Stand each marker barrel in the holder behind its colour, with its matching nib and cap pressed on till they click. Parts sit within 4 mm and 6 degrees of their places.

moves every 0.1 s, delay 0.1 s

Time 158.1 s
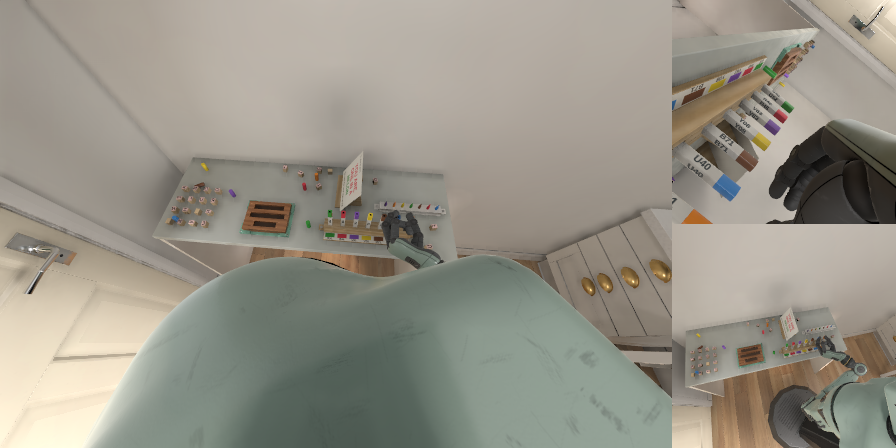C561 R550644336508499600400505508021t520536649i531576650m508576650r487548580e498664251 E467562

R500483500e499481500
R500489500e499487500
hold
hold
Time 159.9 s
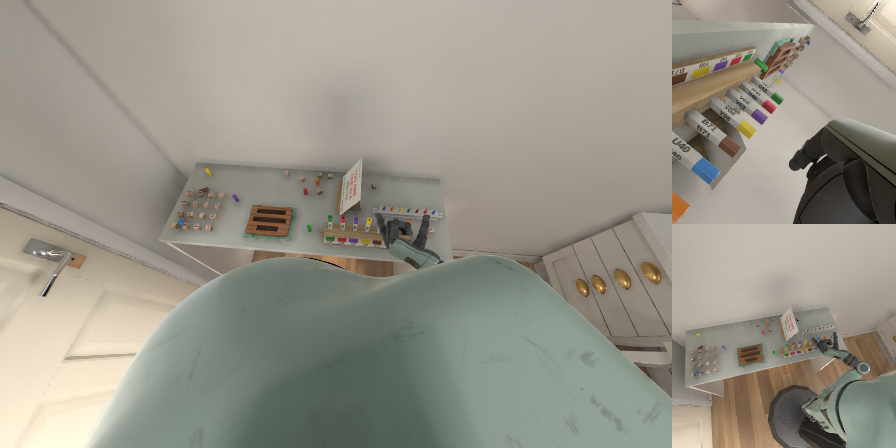C561 R550644336508499600400505508083t519487647i520626648m508552590r487548580e497663251 E467562

R500500501499502501500t500509501i500496501
R500500501498505503500t500512501i500493501
R502500503497508505500t500512500i500491501
R504502505495510507500t500511500i500491500
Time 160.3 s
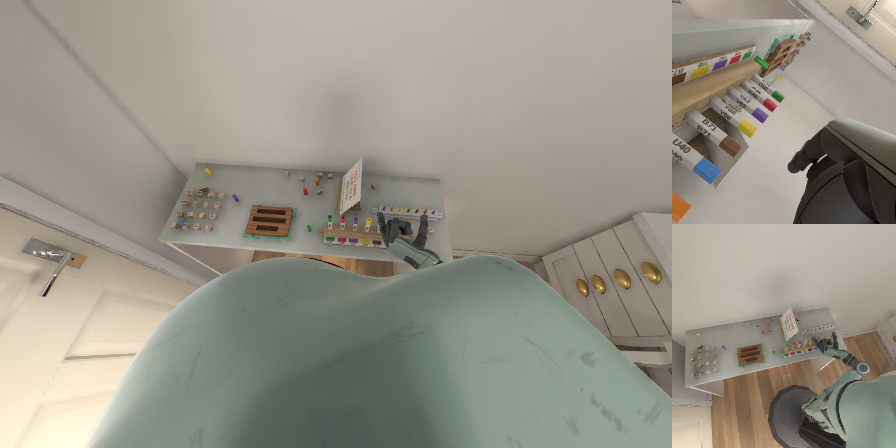C561 R550644336512501599401503512072t520496649i520620649m508552590r487548580e496663250 E467562

R507504508494512508500t500510500i500490500
R510505510494514509500t500511500i500490500
R512506512493514509500t500511500i500490500
R512506513493514509500t500511500i500490500
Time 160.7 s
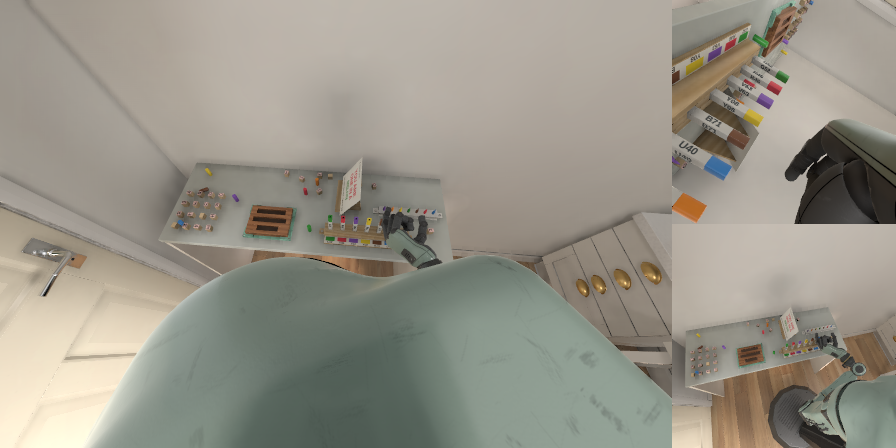C561 R554646339528512595405493529052t520509648i520607650m508552590r487548580e491663248 E467562

R513507513494514509500t500510500i500490500
R514508514494514509500t500509500i500490500
R515509515493514509500t500509500i500489500
R515509515493513509500t500508500i500489500
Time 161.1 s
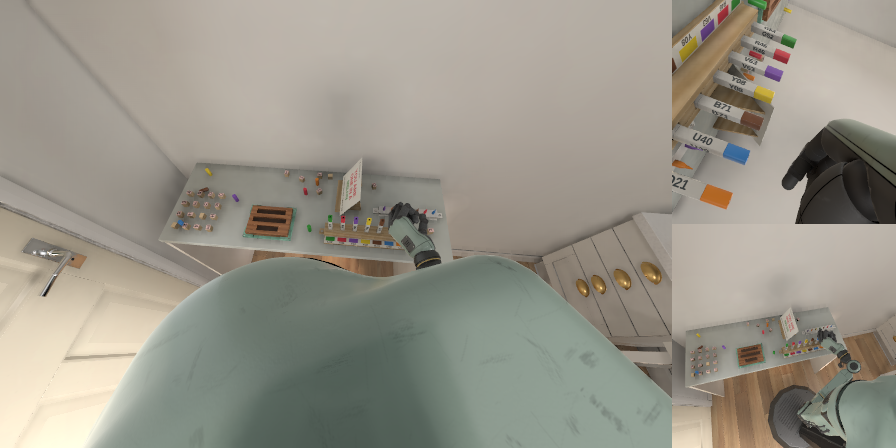C561 R560650345544526586414484549032t520522649i520594650m508552590r487548580e489663247 E467562

R516509515493513508500t500509500i500489500
R516510515494514508500t500509500i501489500
R515510516494514509500t500500499i500498500
R515510516494513509500t501507498i501492498m500500497r500501498
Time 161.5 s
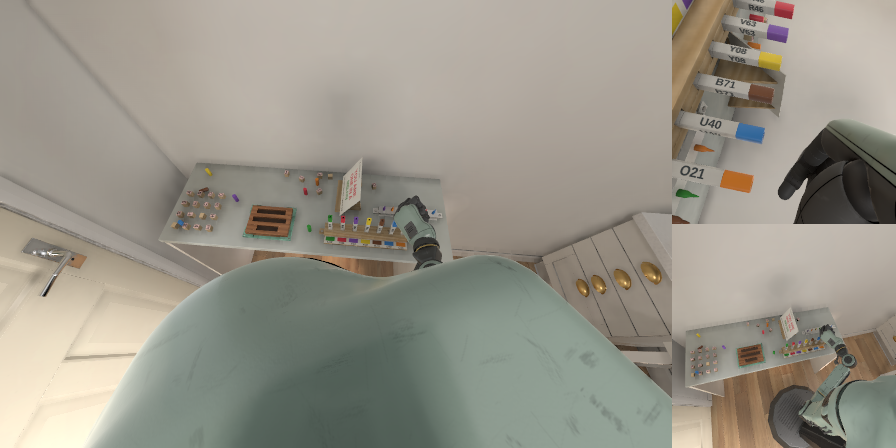C561 R568655351556541572429480567014t519533649i520580650m508552590r487548580e491663248 E467562

R516511516493513509500t500501500i500498500m501500500r500501500
R516511515493513509500i500498501m500500501r500500501
R516511516494513508500t500500501i500500501
R516512516494514508500t500505499i500495499m500500499r500500499
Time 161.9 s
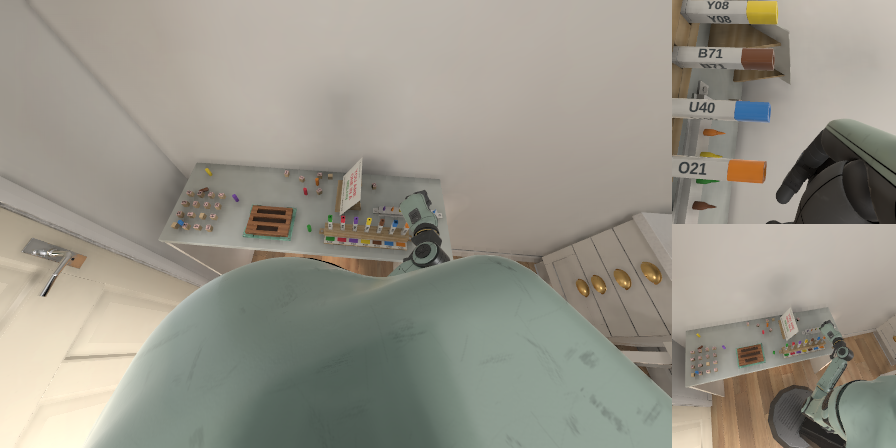C561 R575660357562556555446479582010t520535648i521577650m508552589r487549580e497663252 E467562

R515512515493514509500t501513497i502487496m500500496r500500496
R515512515493513509500t500499500i500501500m500501500r500499500
R514513514493513509500t500501500i500498500m500500501r500500501
R513513513493514509500t499494502i499507502m500500502r500500502
